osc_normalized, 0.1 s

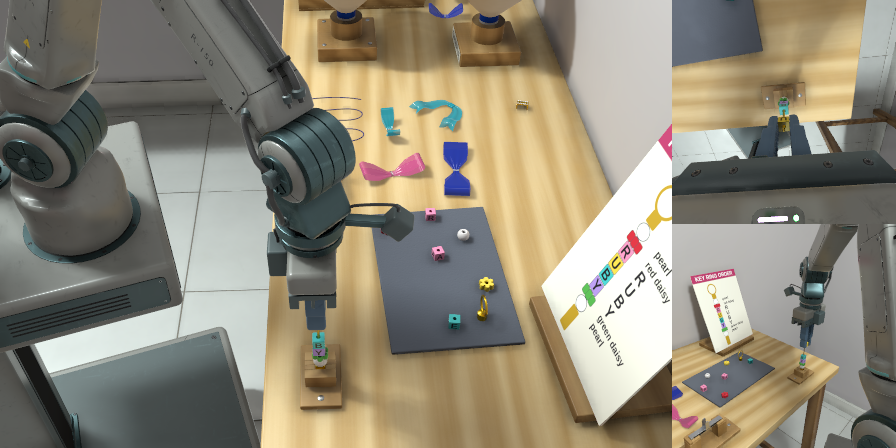R 305 -351 129, 0 0 -100, -31 -95 0, 13. Camera 166 -871 798, 21 68 -70, 95 -32 -2

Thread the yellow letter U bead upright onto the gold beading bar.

[0.000, 0.000, -0.059, 0.000, 0.000, 0.000, 1.00]
